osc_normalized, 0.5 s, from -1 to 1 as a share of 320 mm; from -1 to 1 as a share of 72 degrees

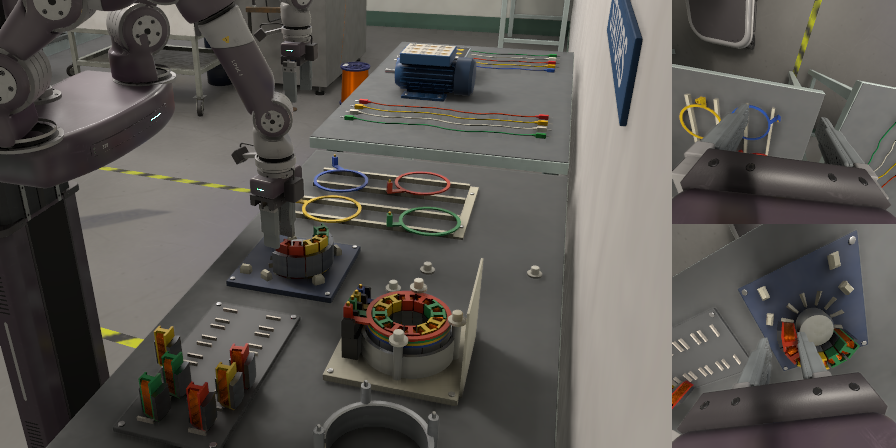R 452 -48 87, 1 0 -100, 20 98 0, 38. L 297 476 189, 0 0 -100, 0 100 0, 94. Base. Camera 893 -1087 687, -27 85 -46, 95 30 -1

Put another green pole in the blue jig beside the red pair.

[-0.029, -0.386, 0.031, 0.000, 0.000, 0.460, 0.19, -0.001, -0.001, 0.001, 0.000, 0.000, 0.000, -1.00, 0.000, 0.000, 0.000]
